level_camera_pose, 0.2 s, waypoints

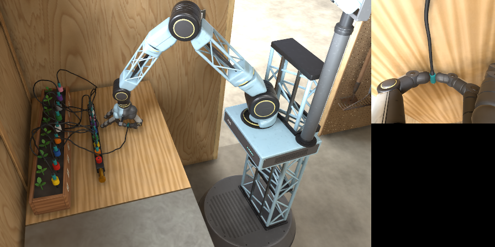R -279 1189 1331, -2 98 20, -99 -5 15, 10, tips 0 -19 157, 30 125 157, 0 15 160, -30 124 157. Base. Camera 2073, 1 66 75, 100 -2 0
R430797583498598520401495515010t500500500i500500500m500500500r500500500 B500500500

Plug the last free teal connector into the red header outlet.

R430798583498598520401495516000t500523485i500491507m500464471r500493506
